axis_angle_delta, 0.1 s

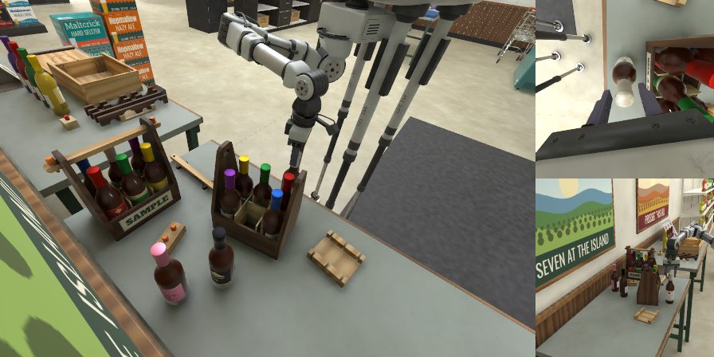R 539 240 213, 0 0 -100, 79 62 0, 47. Base. Camera 954 661 667, -43 -58 -69, -84 53 9

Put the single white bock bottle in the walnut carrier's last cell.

position: 0.0 0.0 0.0; gripper: 0.7
